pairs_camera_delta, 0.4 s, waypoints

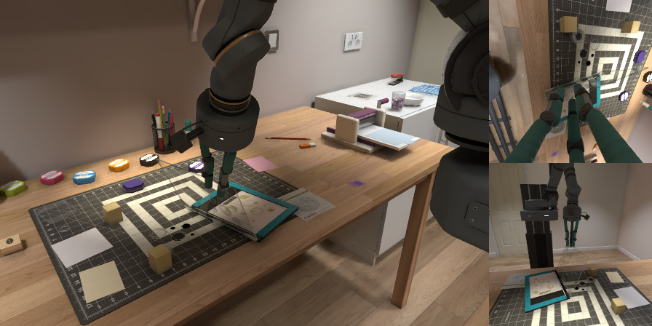R -52 42 704, -14 68 72, -98 -19 0, 21. Camera 510, -1 -91 -42

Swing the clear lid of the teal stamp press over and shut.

position x=+50 y=-41 z=+49 rotation rx=-10.4 ry=-3.1 rz=+7.4 grip=+11
